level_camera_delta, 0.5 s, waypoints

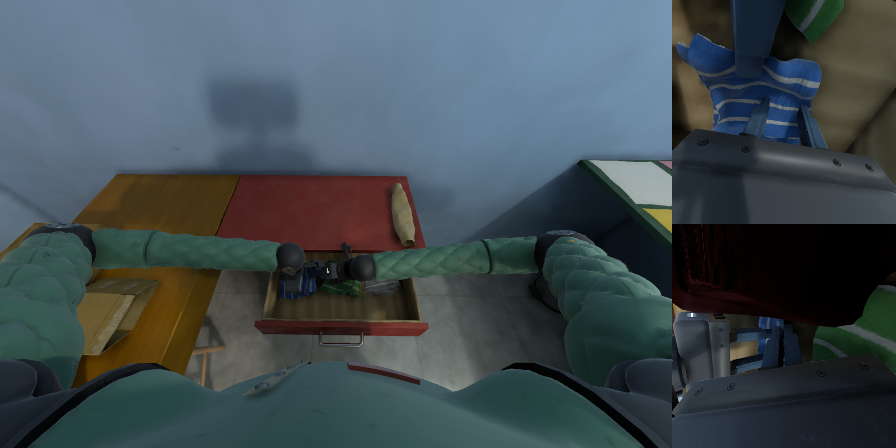R -78 763 366, -81 56 18, 59 72 36, 4. L -135 780 322, 0 100 0, -1 0 -100, 39. Base. Head 0 52. Camera 1435, 0 79 62, 100 0 0

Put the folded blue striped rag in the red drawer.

R500500500500500500512 L500502500500500500501 B500500500 E501500
